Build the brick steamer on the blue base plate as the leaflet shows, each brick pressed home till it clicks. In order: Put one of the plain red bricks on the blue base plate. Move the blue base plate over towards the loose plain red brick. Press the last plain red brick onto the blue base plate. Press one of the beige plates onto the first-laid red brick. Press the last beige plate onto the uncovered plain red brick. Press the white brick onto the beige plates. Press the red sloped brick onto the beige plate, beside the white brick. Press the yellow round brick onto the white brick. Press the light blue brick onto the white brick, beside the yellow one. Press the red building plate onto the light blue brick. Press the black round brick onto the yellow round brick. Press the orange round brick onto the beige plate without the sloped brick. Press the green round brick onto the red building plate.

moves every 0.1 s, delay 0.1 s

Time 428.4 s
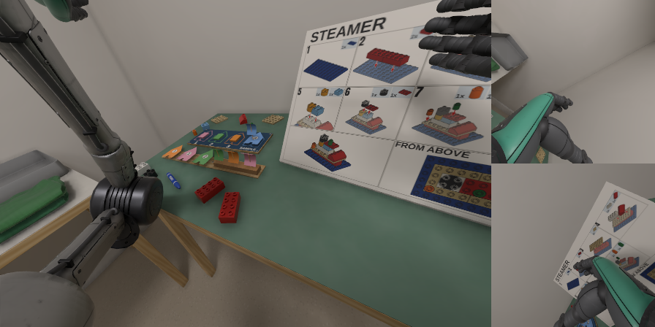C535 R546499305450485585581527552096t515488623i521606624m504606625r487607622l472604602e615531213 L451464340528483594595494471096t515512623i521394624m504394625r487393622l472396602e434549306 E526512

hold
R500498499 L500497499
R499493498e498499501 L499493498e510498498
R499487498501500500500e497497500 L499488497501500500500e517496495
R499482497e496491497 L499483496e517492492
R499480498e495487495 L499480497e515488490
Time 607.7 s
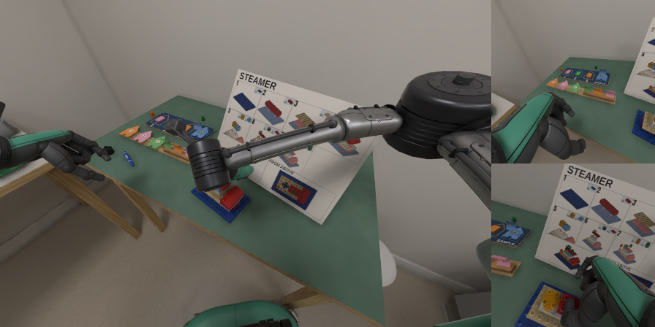C546 R490588326473594522563500577024t517519606i516574607m506543574r490540566l478539560e569528304 L421570316543589514530500405029t515484625i515422625m506457574r490459566l479461559e376514207 E492534

R499511501t500500501
R500511500t498500501
R500512501
R500509501t497498502
R500498502t496498502
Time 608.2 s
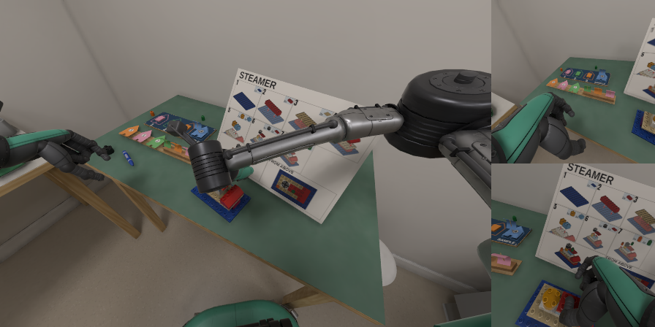C546 R490589326472594521563501577023t519521605i516574607m506543574r490540566l478539560e569528304 L421570316543589514530500405029t515484625i515422625m506457574r490459566l479461559e376514208 E492534

R498487500t496497502
R488486489t497498502
R480491478t500499500e475495502
R485497483t501501499
Rt501501499
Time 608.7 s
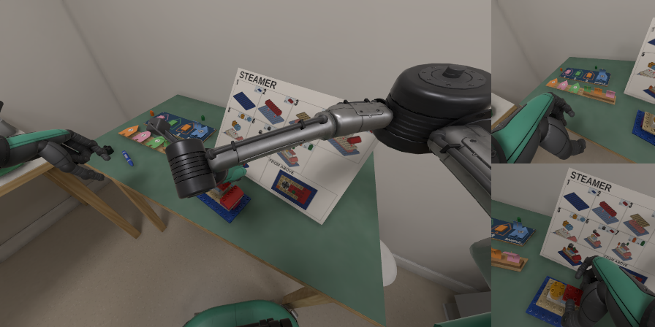C546 R484585320474594521563500577025t516519607i516575607m506543574r490540566l478539560e564527304 L421570316543589514530500405029t515484625i515422625m506457574r490459566l479461559e376514207 E492534

R500501500
hold
R501498500
R502488500500499500500
R506476502500498500500
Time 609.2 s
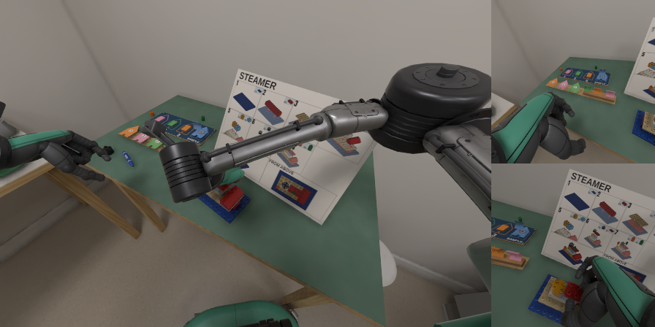C546 R484584320474594521563500577024t516519606i516575607m506543574r490540566l478539560e562526304 L421570316543589514530500405029t515484625i515422625m506457574r490459566l479461559e376514207 E492534

R517467507500494501500
R528464512500490502500
R536464514499487503500e560486481
R540466515499487503500e564489474
R541467515500489503500
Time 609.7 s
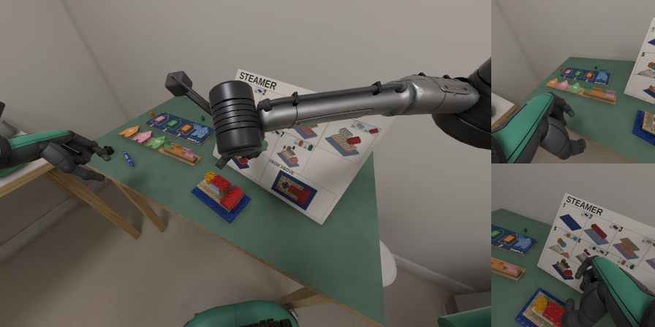C546 R497567324468593516550502587024t516519606i516575607m506543574r490540566l478539560e581520299 L421570316543589514530500405029t515484625i515422625m506457574r490459566l479461559e376514207 E492534

R542467514500491503500
R542468513501493502500
R543469512502496502500
R544470511503499501500
R544470510503501501500
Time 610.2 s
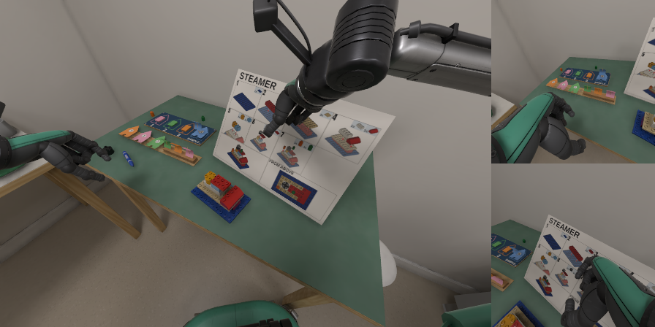C546 R519550331461591514538502592024t516519606i516575607m506543574r490540566l478539560e608520281 L421570316543589514530500405029t515484625i515422625m506457574r490459566l479461559e376514207 E492534

R545471510503502502500
R545472510503502502500
R546474511503501502500
R547475512502500502500
R547476512501498502500
